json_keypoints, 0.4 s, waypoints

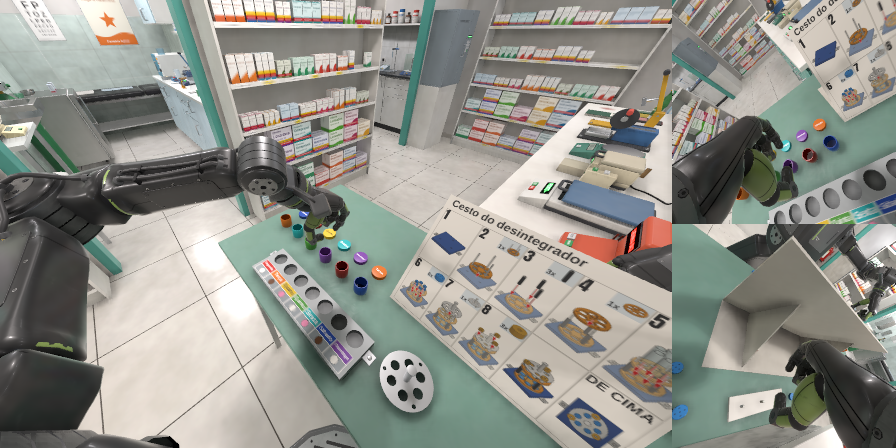R 432 -467 142, 14 7 -99, -41 91 1, 21, tips 16 22 106, 17 71 108, 6 44 74, -10 40 66, -22 39 60. L 452 99 202, 0 0 -100, -82 57 0, 17, tips 17 -25 107, 17 -69 108, 6 -44 74, -10 -40 66, -22 -39 60. Base. Camera 106 14 543, 74 14 -65, 19 -98 0
{"right": {"points": [414.6, -475.3, 260.2, 440.2, -485.5, 141.7, 423.7, -448.4, 141.9], "thumb": [16.5, 21.9, 106.5], "index": [16.9, 71.4, 107.9], "middle": [6.1, 43.7, 74.2], "ring": [-10.2, 40.4, 65.8], "little": [-21.6, 39.1, 59.8]}, "left": {"points": [451.6, 99.2, 321.5, 437.0, 109.5, 201.5, 467.1, 88.6, 201.6], "thumb": [16.9, -24.7, 106.6], "index": [17.3, -69.1, 107.8], "middle": [6.4, -43.8, 74.2], "ring": [-9.9, -40.3, 66.2], "little": [-21.7, -39.1, 59.7]}, "base": [0.0, 0.0, 0.000]}

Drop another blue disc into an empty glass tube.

{"right": {"points": [341.3, -531.2, 150.6, 360.2, -540.5, 30.7, 331.0, -511.9, 30.9], "thumb": [16.5, 21.7, 106.6], "index": [16.1, 71.7, 107.5], "middle": [6.1, 43.7, 74.3], "ring": [-10.2, 40.4, 65.9], "little": [-21.4, 39.2, 59.9]}, "left": {"points": [452.3, 99.2, 321.0, 437.6, 109.6, 201.0, 467.8, 88.6, 201.1], "thumb": [16.5, -24.3, 107.0], "index": [16.8, -69.4, 107.2], "ring": [-9.9, -40.2, 66.3], "little": [-21.5, -39.1, 59.7]}}
